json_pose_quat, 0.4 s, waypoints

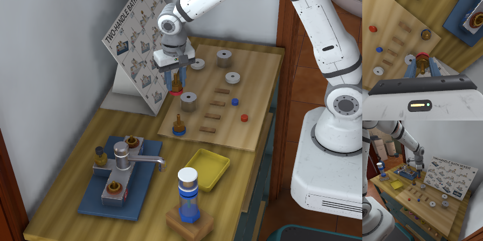R 550 -23 146, 0 -1 -100, 77 64 0, 32. Camera 106 1329 1230, 23 -72 -65, -96 -28 -3
{"arm": {"position": [0.550, -0.023, 0.146], "rotation": [0.003, 0.425, 0.905, -0.004], "gripper": 0.032}}

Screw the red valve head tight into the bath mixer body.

{"arm": {"position": [0.580, 0.135, 0.171], "rotation": [0.003, 0.191, 0.982, -0.001], "gripper": 0.020}}
